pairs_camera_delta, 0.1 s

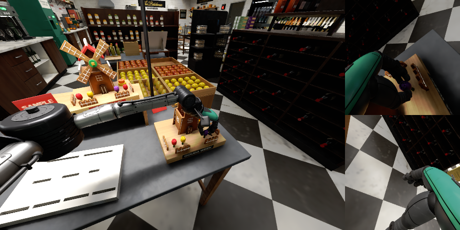R 468 29 218, -1 77 64, 56 -52 64, 96, tips 15 -12 123, 21 106 124, 4 106 125, -13 107 122, -28 104 102. L 146 73 500, 4 76 65, -94 25 -24, 16, tips 15 -30 125, 24 -60 125, 6 -63 125, -10 -43 56, -22 -42 51. Base. Head -4 30. Camera 447, 1 -77 -63

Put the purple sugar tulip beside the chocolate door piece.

R: position x=+0 y=+0 z=+0 | L: position x=+0 y=+0 z=+0 grip=+3 thumb thumb_x=+0 thumb_y=+2 thumb_z=+0 index index_x=+0 index_y=-2 index_z=+0 middle middle_x=+0 middle_y=-2 middle_z=+0 ring ring_x=+0 ring_y=+0 ring_z=+0 little little_x=+0 little_y=+0 little_z=+0
